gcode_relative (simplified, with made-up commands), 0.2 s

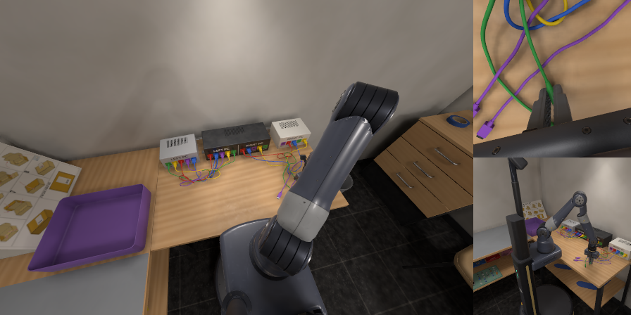R 327 -272 18, 0 0 -100, 23 -97 0, 7. Base. Head -12 53. Camera 14 137 770, 59 -12 -80, -20 -98 0

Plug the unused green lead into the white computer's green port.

G91 G1 X6.9 Y-3.4 Z23.9 A0.2 B0.5 C8.8 S0.3
